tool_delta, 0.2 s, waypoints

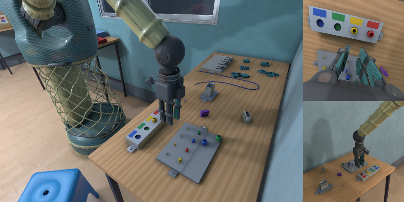R 39 390 465, 0 100 0, 68 0 74, 28. Camera 465, -4 57 82, 100 7 0

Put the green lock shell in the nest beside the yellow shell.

R411532500500500504500
